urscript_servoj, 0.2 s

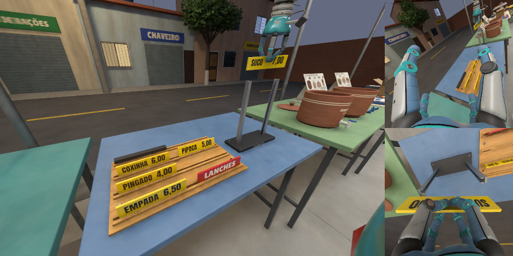R joints 98 98 -94 75 103 -88 -28, 431 -634 367, 11 -9 -99, 91 40 6, 5, tips 0 -8 122, 9 0 122, 0 10 123, -10 0 122. L joints 17 45 2 132 -89 49 -90, 414 177 395, 46 -88 -7, -82 -46 33, 126, tips 0 73 123, 73 0 123, 0 -73 123, -73 0 123. Torso joints 461. Base. Head -37 25. Camera 150 -55 338, 73 -54 -43, -60 -80 0
servoj([1.7117, 1.7131, -1.6474, 1.3099, 1.7912, -1.5284, -0.4918]) # right
rq_move(246) # right
set_thumb([0.000, -0.008, 0.122]) # right
set_index([0.009, 0.000, 0.122]) # right
set_middle([0.000, 0.010, 0.123]) # right
set_ring([-0.010, 0.000, 0.122]) # right
servoj([0.2909, 0.7858, 0.0393, 2.3072, -1.5466, 0.8534, -1.5677]) # left
rq_move(0) # left
set_thumb([0.000, 0.073, 0.123]) # left
set_index([0.073, 0.000, 0.123]) # left
set_middle([0.000, -0.073, 0.123]) # left
set_ring([-0.073, 0.000, 0.123]) # left
set_torso([0.461])
set_base([0.000, 0.000, 0.0000])
set_head([-0.6381, 0.4434])

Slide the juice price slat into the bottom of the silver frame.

servoj([1.6949, 1.6675, -1.6481, 1.2608, 1.7843, -1.5773, -0.6460]) # right
rq_move(255) # right
set_thumb([0.000, 0.014, 0.107]) # right
set_index([-0.025, 0.001, 0.088]) # right
set_middle([-0.001, -0.025, 0.094]) # right
set_ring([0.023, 0.002, 0.094]) # right
servoj([0.2907, 0.7859, 0.0395, 2.3070, -1.5459, 0.8534, -1.5685]) # left
set_head([-0.6366, 0.4436])
